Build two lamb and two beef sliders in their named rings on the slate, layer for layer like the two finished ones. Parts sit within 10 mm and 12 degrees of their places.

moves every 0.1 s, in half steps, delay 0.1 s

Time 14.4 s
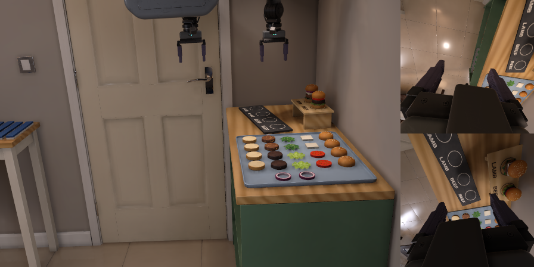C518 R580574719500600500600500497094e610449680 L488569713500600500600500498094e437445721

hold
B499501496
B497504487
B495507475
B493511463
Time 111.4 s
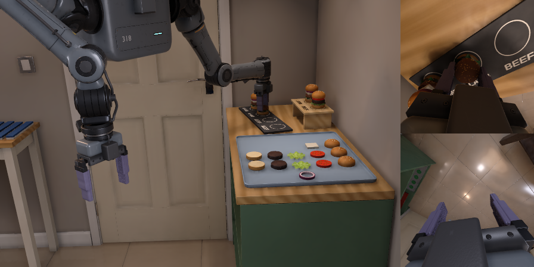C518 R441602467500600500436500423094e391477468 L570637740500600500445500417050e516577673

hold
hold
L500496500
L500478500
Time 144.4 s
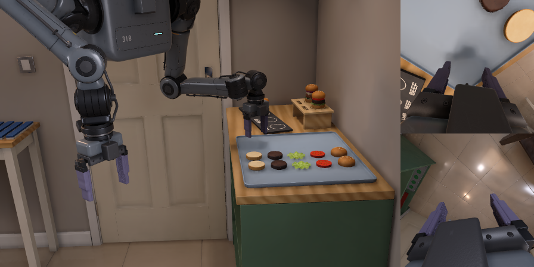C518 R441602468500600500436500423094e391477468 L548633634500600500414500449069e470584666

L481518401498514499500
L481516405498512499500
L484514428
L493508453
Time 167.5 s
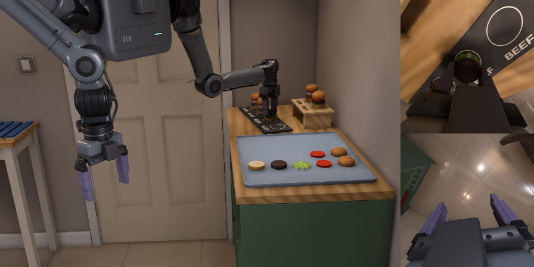C518 R441602468500600500436500423094e391477468 L575636715500600500426500433052e506584662

hold
hold
hold
L500500500500500500515
hold
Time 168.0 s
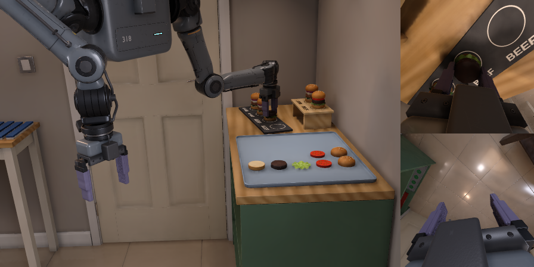C518 R441602467500600500436500423094e391477468 L575637714500600500426500433052e505584661

hold
hold
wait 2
L500498500
L500482500
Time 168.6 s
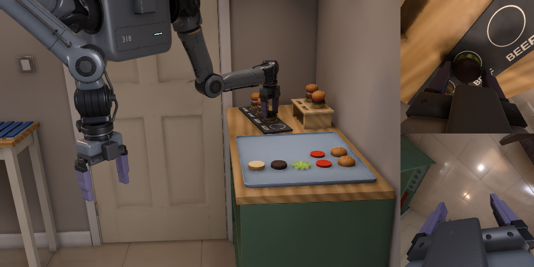C518 R441602467500600500436500423094e391477468 L575637715500600500426500433067e505584661

L502464496
L506458481
L509462457e486498517
L516476429
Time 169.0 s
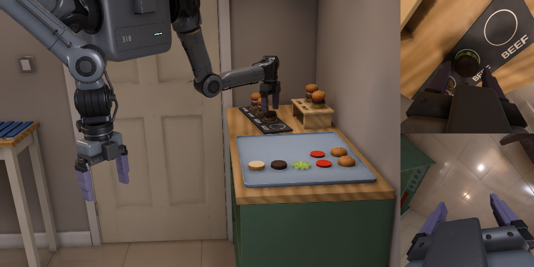C518 R441602468500600500436500423094e391477468 L576630713500600500426500433067e504584664

L522490409500502500500
L523502399
L524508397
L525510400500502500500
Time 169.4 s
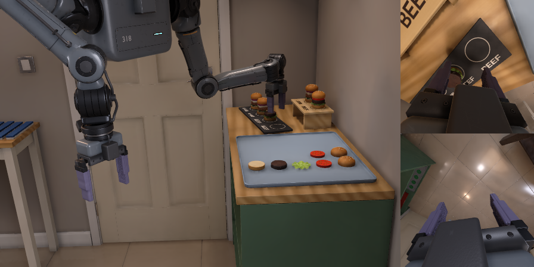C518 R441602467500600500436500423094e391477468 L580627694500600501425501434067e500585663

L525510400
L525510400
L523508399497502501500
L523510399
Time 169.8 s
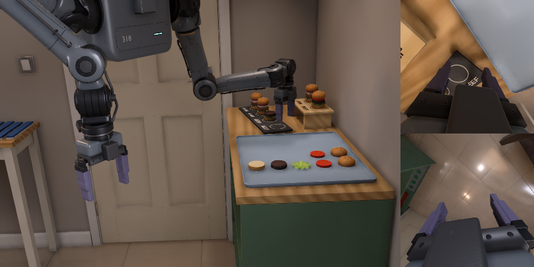C518 R441602467500600500436500423094e391477468 L586629671500600501425501434067e501586659

L525510400
L523510399500502500500
L523508399e531496471
L525510400e534494466
